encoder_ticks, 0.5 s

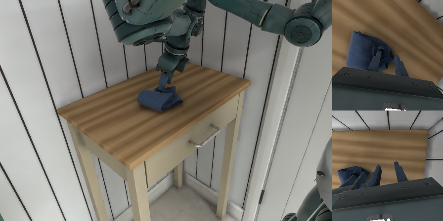R joints 35 12 -18 77 22 -85 -2, 600 -193 912, 36 11 -93, 30 -95 0, 36. L joints 61 -8 -91 51 44 -68 91, 541 -72 845, 36 3 -93, 35 -93 10, 36. Torso joints 495. Base. Camera 8 390 1192, 64 -55 -54, -67 -74 -3
2448,2182,1843,2925,2293,1076,2020,36,2747,1961,1013,2634,2553,1272,3085,36,495,0,0,2048

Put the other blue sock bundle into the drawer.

2448,2181,1843,2925,2293,1076,2020,36,2760,1973,1025,2666,2557,1249,3089,36,495,0,0,2048
